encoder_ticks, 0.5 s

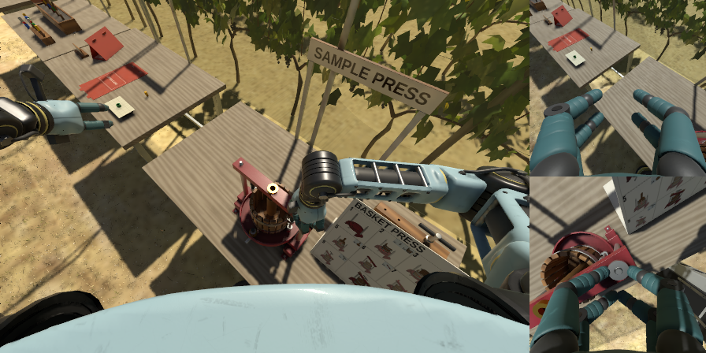R joints 55 46 -81 133 -118 96 70, 300 -116 298, -1 -2 -100, -97 -25 2, 21, tips 18 -17 130, 19 20 131, -19 6 127, -19 -7 127. L joints 60 97 -63 124 -119 44 -48, 522 400 480, 77 0 -64, 0 -100 0, 40, tips 19 28 131, 19 -28 131, -19 -28 131, -19 28 131. Torso joints 879. Base. Camera 121 -2 824, 52 -3 -86, -5 -100 0
2672,2567,1131,3562,703,3138,2843,21,18,-17,130,19,20,131,-19,6,127,-19,-7,127,2733,3156,1331,3456,690,2544,1499,40,19,28,131,19,-28,131,-19,-28,131,-19,28,131,879,0,0,2048

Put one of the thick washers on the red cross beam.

2672,2567,1131,3561,703,3138,2843,37,18,-27,131,19,28,131,-19,21,130,-19,-21,130,2733,3155,1332,3455,690,2544,1499,40,19,27,131,19,-28,131,-19,-28,131,-19,28,131,879,0,0,2048
